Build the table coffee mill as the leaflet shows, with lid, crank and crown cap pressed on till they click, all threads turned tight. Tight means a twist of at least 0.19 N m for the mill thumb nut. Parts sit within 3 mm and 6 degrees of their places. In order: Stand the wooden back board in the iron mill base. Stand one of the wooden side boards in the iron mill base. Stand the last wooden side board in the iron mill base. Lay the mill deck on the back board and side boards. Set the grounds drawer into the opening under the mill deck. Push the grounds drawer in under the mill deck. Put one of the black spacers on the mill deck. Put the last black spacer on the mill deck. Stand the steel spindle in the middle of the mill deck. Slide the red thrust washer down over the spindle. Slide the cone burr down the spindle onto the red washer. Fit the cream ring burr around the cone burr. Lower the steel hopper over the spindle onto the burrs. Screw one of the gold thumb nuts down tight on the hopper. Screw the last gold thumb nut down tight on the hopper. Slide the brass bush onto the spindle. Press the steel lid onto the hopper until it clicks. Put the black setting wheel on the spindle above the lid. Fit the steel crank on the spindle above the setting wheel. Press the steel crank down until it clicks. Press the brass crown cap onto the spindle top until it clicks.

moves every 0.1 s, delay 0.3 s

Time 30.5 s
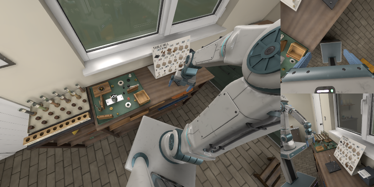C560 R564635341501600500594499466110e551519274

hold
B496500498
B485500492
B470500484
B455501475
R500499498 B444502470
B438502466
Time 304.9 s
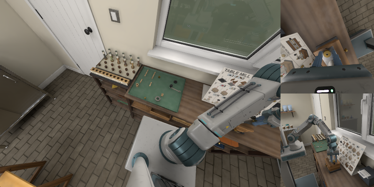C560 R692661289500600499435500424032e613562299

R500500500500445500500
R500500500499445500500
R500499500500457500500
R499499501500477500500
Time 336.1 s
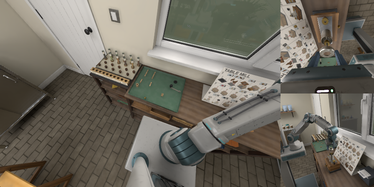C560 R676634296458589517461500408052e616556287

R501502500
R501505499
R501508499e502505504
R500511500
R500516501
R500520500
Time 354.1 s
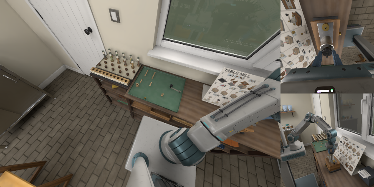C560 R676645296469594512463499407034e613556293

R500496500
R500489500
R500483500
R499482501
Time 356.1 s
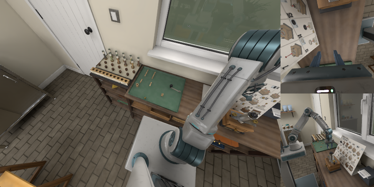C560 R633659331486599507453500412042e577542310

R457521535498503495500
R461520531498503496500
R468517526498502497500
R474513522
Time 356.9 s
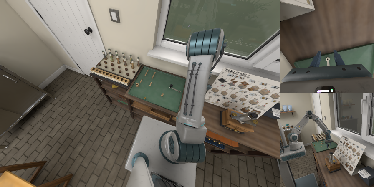C560 R602676357499600500446500416042e552551326

R499500501
hold
hold
hold
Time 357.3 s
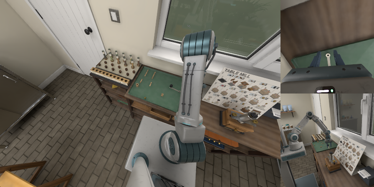C560 R597679362500600500445500416042e549553328

R495501503500499500497
R490504506500499500497
R486507509500498500500
R486511508
R490515506
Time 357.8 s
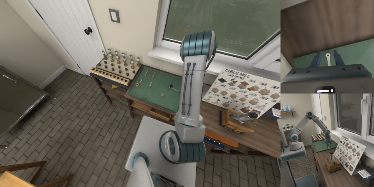C560 R596679362500600500445500416042e549553328

R495518503
R500516501
R500513500
hold
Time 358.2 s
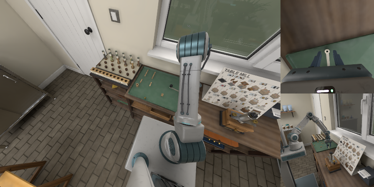C560 R591682365500600500447500415039e546556330

R500502500
hold
hold
hold
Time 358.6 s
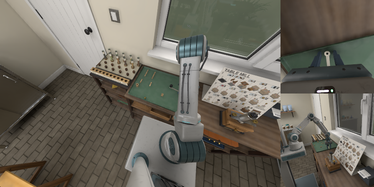C560 R590688365500600500447500415039e548559333

R500500499500500500461
hold
R500500500
hold
R501496500
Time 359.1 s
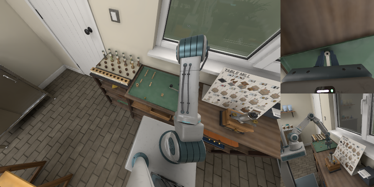C560 R590688365500600500447500415019e548559333

R502488499500499500500
R505477495500493500500
R511466489500485500500e501477483
R517457483500476500500e507470475
R522450480500468500500
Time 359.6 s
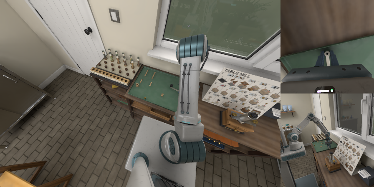C560 R591686365500600500447500415019e548558332

R524447478500463501500
R524448479500461501500
R523451480499460500500
R521454481499460500500
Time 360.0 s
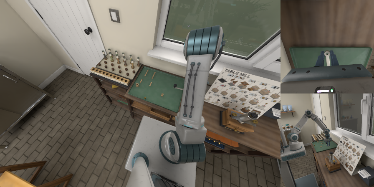C560 R597670359500600501476501403019e550546322

R521457481500460500500
R523462480500460500500
R524467479500460500500
R526473478500460500500
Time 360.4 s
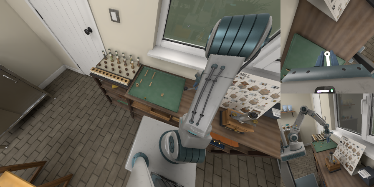C560 R606650351500600500530500405019e556533307

R528480476500460500500
R530486473500460500500
R532491471500460500500
R535495470500460500500
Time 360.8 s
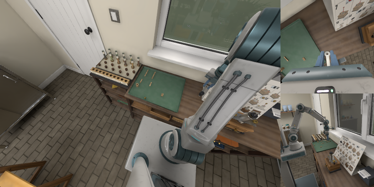C560 R616636343500600500576500436019e561527294

R537498468500460500500
R538500467500460500500
R539501466500460500500
R540502466500460499500
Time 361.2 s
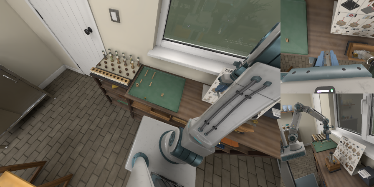C560 R629631331500600500599500486019e568526288

R542503464500460499500
R543503463500461499500
R542504463500464500500e527510492
R539505466500468500500
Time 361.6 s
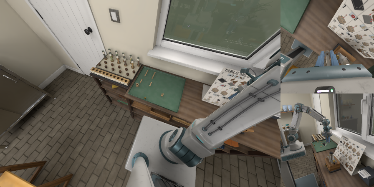C560 R645632318500600499591501541019e578527284

R534505470500473499500
R529504475500479499500
R523503481500485499500
R516502487500490499500
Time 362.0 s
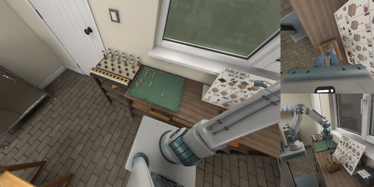C560 R662633303500600499560501580019e589531280

R509501492500495499500
R503500496500498500500
hold
hold
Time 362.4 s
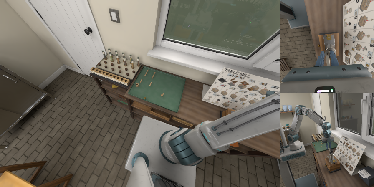C560 R671635295500600499541501591019e595534277

hold
hold
hold
hold
R506501502
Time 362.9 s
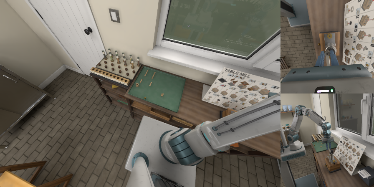C560 R672635294500600499538501592019e596534276

R512502505500500501500
R514502506
R512502504
R506503502
R502505501
R500506500
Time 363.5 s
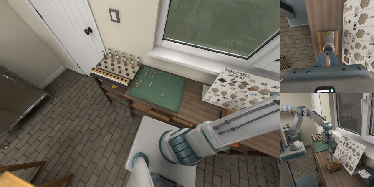C560 R676636295499600499538501592019e599537278

R500505500
hold
R500501500
hold
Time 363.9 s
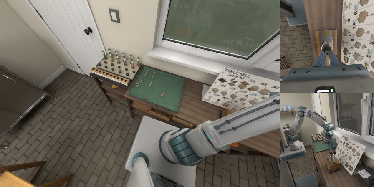C560 R678638296499600499539501592019e601538278

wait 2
R500502500
R500505500
R500506500
R500505500
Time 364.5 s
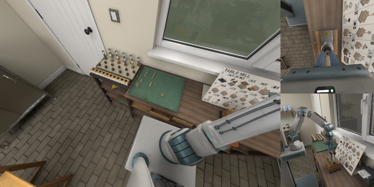C560 R678638296499600499539501592019e602538278

R500503500
hold
hold
hold
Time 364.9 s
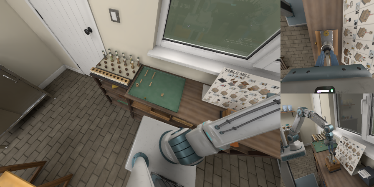C560 R678640296499600499539501592019e602539279

R500503500
R500505500
R500505500
hold
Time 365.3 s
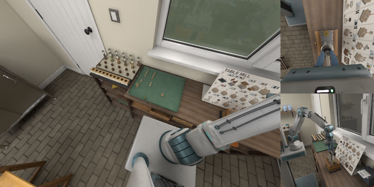C560 R678641296500600499539501592019e602539279

hold
R500502500500500501510
R500502500500500501509
hold
hold
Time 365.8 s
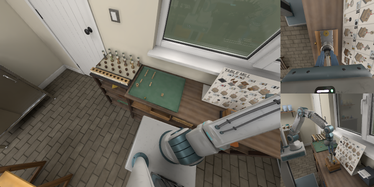C560 R678642296500600499539501592019e603540279

R500497500
R500495500500500499500
R500493500
R500493500501500499500
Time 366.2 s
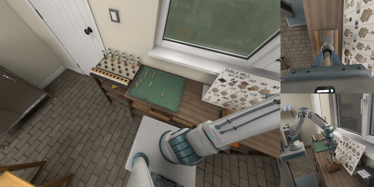C560 R678642296499600499538501592028e603540279

R501494500501500499500
hold
hold
hold
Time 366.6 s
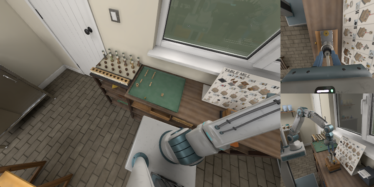C560 R678640296500600499538500592028e602539278

R500500500500500500482
hold
hold
hold
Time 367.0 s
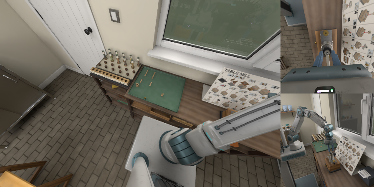C560 R678639296501600500538500592028e602538278

R500501500
R500503500
R500505500
R500504500
hold
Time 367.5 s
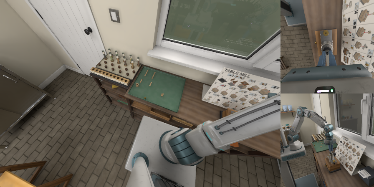C560 R678639296501600500538500592010e602538278

hold
R500504500
R500508500
R500511500
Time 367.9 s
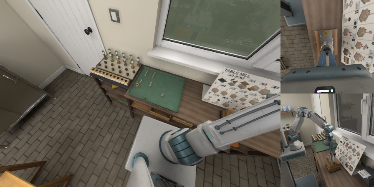C560 R678641296501600500538500592010e602539278

R500513500
R500513500
R500512500
R500507500
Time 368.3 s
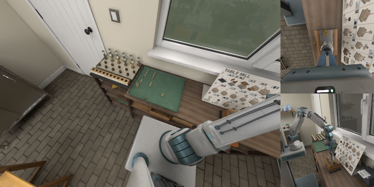C560 R679641296501600500538500592010e603539278

R500503500
R500502500500500500500
hold
hold
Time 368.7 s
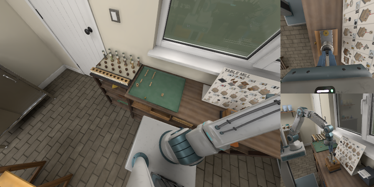C560 R678641296501600500538500592010e603539278

R500495501500500500526
R498490501
R493488503500501500500
R486491505500502500500
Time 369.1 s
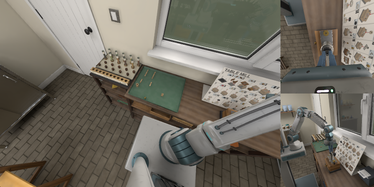C560 R678641296501600500538500592010e602539278

R476496509500504500500
R467499513500506499500
R455503517499509499500
R446507521499512499500e465483509
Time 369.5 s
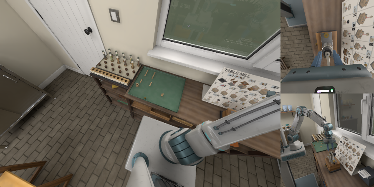C560 R674637297501600500540500592036e599537278

R440512524499514499500
R439516525498516498500
R440518525498518498500
R441519525498518499500
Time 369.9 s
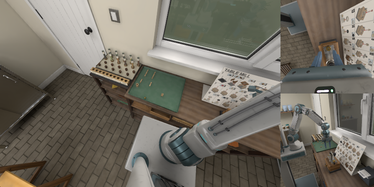C560 R656639305503600499552500585036e588530280

R441520525498518499500
R441520525498519499500
R441520525498520499500
R441520525498520499500
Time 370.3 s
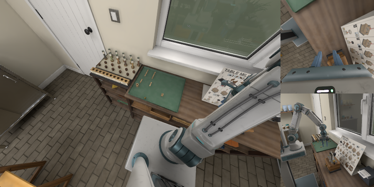C560 R631646315505600496571500570036e575526284

R441520525497521499500e473506526
R441519525497522499500e471508527
R440519524497523499500e470509527
R440520522498523500500e471511525
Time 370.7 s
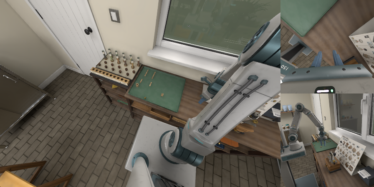C560 R610653324505600492586500551036e566526291

R440520522498521500500
R439520521498519500500
R438519520498517500500
R438519518498517500500
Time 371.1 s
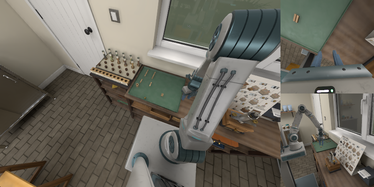C560 R583663335503599487598500519036e553530302

R438519517498517500500
R437519517498517501500
R437516518498516501500
R439513518498515501500
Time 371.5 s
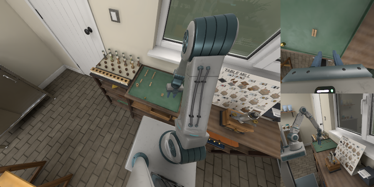C560 R558670343500599483600499494036e540535310

R445509517499513501500e469514506
R451506516499510501500
R460503514499508501500
R468501512500506501500
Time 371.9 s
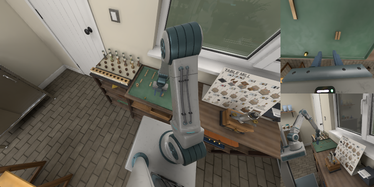C560 R533677349495598481596499473036e527542316

R477500509500504501500
R484499506500503500500
R492500503
hold
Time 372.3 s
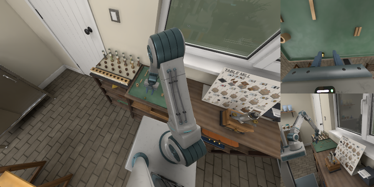C560 R517678355493598481593500462036e518547317

R500500500
hold
hold
R497500494
R493502488
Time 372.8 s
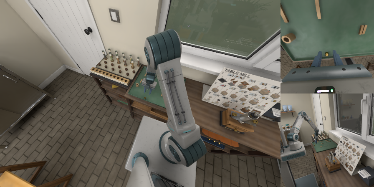C560 R514678356492598481592499461036e516547317

R491506484
R492510484
R495516488
R497519492
R498518496
